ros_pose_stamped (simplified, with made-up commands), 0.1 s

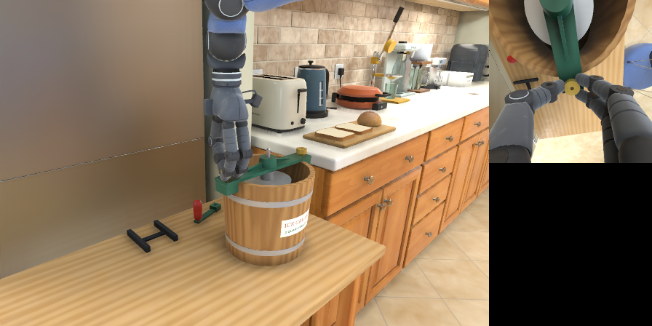R 589 -624 241, -1 0 -100, -78 63 1, 16, tips 0 -21 176, 15 17 177, -15 19 178. Base. Camera 290 39 513, 34 -88 -34, -93 -37 2
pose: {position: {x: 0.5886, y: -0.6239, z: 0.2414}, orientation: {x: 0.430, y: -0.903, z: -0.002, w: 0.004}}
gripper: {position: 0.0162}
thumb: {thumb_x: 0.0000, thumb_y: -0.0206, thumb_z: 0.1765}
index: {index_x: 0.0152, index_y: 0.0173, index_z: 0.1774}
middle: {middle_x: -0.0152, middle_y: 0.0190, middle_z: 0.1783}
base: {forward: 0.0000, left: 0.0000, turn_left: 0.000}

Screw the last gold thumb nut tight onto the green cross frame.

pose: {position: {x: 0.5890, y: -0.6244, z: 0.2415}, orientation: {x: 0.234, y: -0.972, z: -0.002, w: 0.003}}
gripper: {position: 0.0017}
thumb: {thumb_x: 0.0000, thumb_y: -0.0109, thumb_z: 0.1730}
index: {index_x: 0.0152, index_y: 0.0121, index_z: 0.1755}
middle: {middle_x: -0.0152, middle_y: 0.0089, middle_z: 0.1751}
